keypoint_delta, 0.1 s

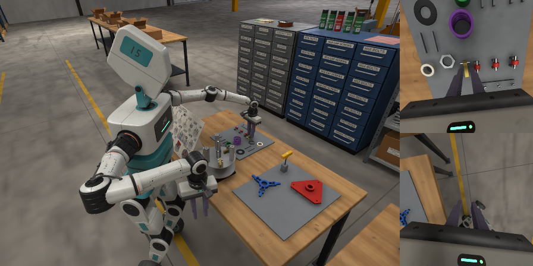R -35 761 577, 0 100 0, -96 0 -27, 30. L 320 975 1401, 0 100 0, -57 0 82, 23. Base. Camera 1789, -3 56 83, 100 5 0

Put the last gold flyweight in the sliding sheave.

R500500500 L501502500513501481487501519 B500500500
